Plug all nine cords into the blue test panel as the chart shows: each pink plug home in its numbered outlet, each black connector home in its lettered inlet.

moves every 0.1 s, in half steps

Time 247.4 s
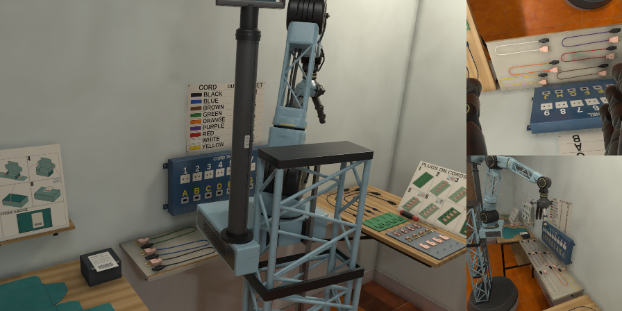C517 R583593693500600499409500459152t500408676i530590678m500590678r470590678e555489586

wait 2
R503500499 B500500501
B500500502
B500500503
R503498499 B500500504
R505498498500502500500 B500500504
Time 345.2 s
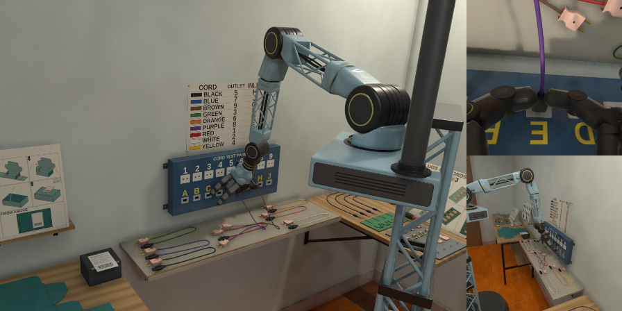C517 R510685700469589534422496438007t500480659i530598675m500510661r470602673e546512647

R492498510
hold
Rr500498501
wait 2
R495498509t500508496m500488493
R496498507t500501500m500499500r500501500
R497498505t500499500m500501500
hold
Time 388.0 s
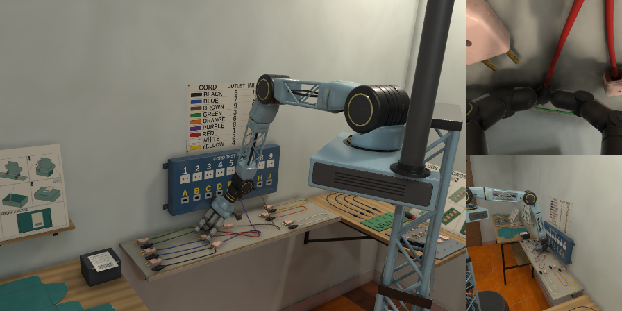C517 R479722680443582494488485402015t500479658i530619662m500517660r470619661e542556652

Rt500514492i500492506m500477486r500492506
Ri500492506r500492506
Ri500492505r500492505
Ri500492505r500492505
R500500500i500492505r500492505
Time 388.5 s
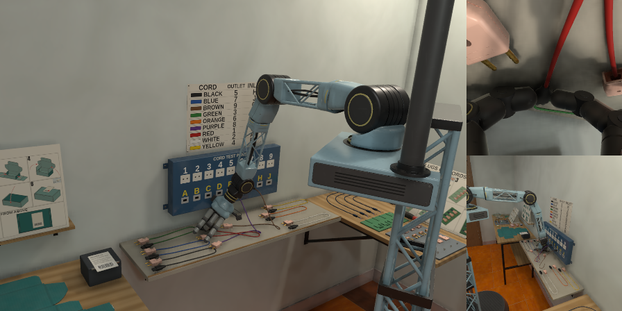C517 R479722680443582494488484402015t500479658i530610668m500517660r470607669e543556652

R503488495i500492505r500492505
R509472489i500492505r500492505
R510460485t500513492i500492505m500478487r500492504
R512458482t500510495i500492504m500483491r500493503e516456509
R511462483t500506496i500493503m500489494r500495502e515456506
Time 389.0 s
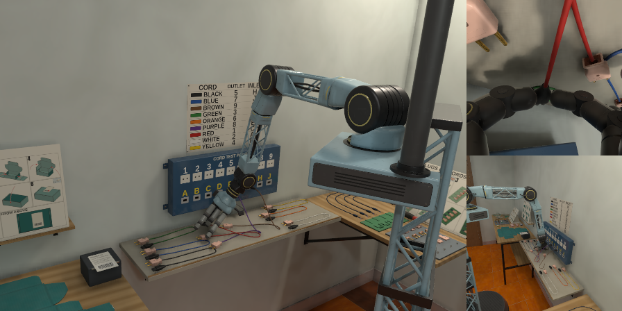C517 R482714676443582494488485402014t500479658i530598675m500517660r470596676e545547653

R509466489i500496502r500496502
R503476495i500497501r500498501
Rr500499500
R500498500
Rr500501499
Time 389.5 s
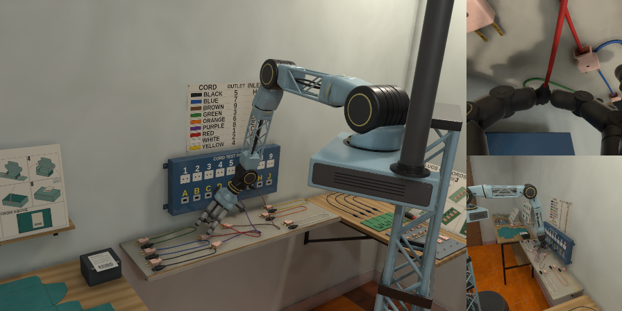C517 R482709675443582494488484402015t500479658i530594677m500517660r470593677e546542654

hold
R507482495500510500500
R516462491503522499500e533452511
R522452485503528499500t500508496i500501500m500487493e523440504
R521454482501528498500i500501500e478440478
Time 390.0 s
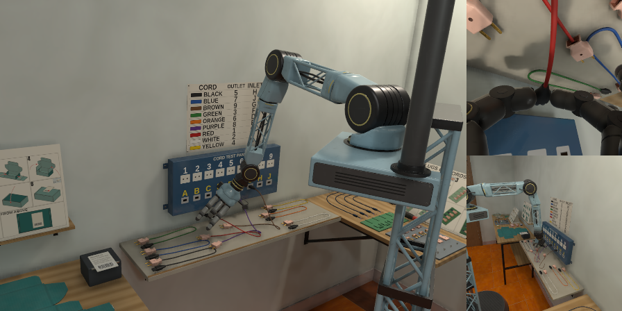C517 R485703674443582503475486404015t500479658i530594676m500517660r470594676e550534655

R519456483501528498500m500486493e442440456
R519450486501532498500t500510494i500499500m500484491
R523444488501536498500t500511494m500482490
R525442491501536498500t500513493m500480488
R523444492501536498500t500514492m500478487
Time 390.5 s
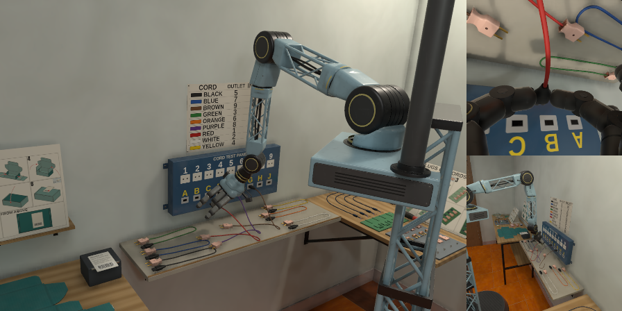C517 R492687671448583522444487418014t500479658i530594677m500516660r470594676e537516643

R516446495501536498500i500501500
R509456505501534498500
R492484523501524498500t500515491
R477510538501514498500
R474524538t500513492i500499500m500480488
